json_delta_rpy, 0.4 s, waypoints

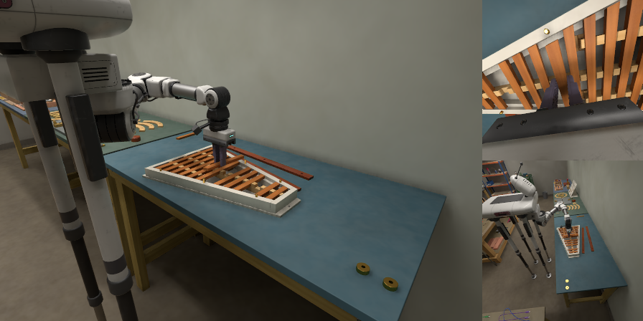R 545 -95 88, 1 0 -100, -3 100 0, 18. Base. Camera -69 -745 468, 69 61 -39, 67 -75 -1

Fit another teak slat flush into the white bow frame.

{"arm": {"position": {"x": -6.7, "y": -9.6, "z": -23.3}, "rotation": {"roll": -0.2, "pitch": 0.0, "yaw": -1.4}, "grip": 0.00}, "base": {"forward": -0.1, "left": -0.5, "turn_left": 0.0}}
